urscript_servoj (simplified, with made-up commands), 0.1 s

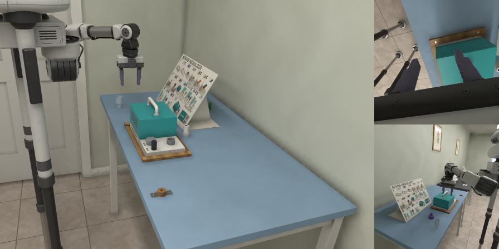R joints -84 97 71 137 72 97 45, 541 74 1044, 0 0 -100, 98 -18 0, 62. Torso joints 676. Base. Camera -15 -1252 1490, 50 76 -41, 85 -53 7
servoj([-1.4591, 1.6924, 1.2465, 2.3936, 1.2496, 1.6926, 0.7777])
rq_move(110)
set_torso([0.676])
set_base([0.000, 0.000, 0.0000])

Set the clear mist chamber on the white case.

servoj([-1.5776, 1.6647, 1.3262, 2.3449, 1.3366, 1.6778, 0.9601])
set_base([0.000, 0.000, -0.0001])
